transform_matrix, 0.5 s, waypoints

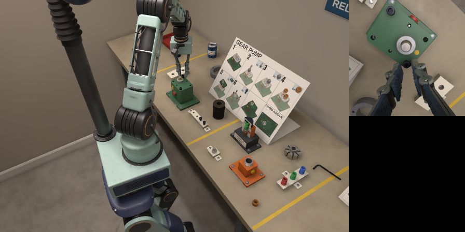R 354 397 983, 0 0 -100, -88 48 0, 19. Base. Camera -48 -648 1805, 22 67 -71, 93 -37 -6
matrix: -0.483 -0.875 -0.004 0.354 -0.875 0.483 -0.002 0.397 0.004 0.003 -1.000 0.983; gripper: 0.019
base: 0.000 0.000 0.000

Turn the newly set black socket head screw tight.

matrix: 0.130 -0.992 -0.007 0.350 -0.992 -0.130 0.002 0.398 -0.003 0.006 -1.000 0.984; gripper: 0.000
